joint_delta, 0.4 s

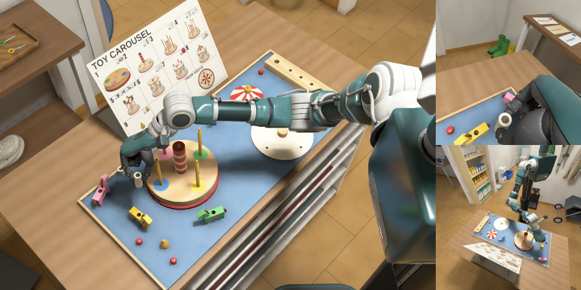R joints 14 32 -7 94 41 -63 22, 580 -237 178, 4 37 -93, 99 -13 0, 6, tips 15 31 124, 16 60 126, 6 44 69, -10 42 61, -22 40 55. Torso joints 891. Base. Camera 392 365 1193, -1 -56 -83, -100 2 1

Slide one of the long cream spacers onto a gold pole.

R472604564550684435390494t501505499i501495499m500500500r500500500l500500500 B500500500
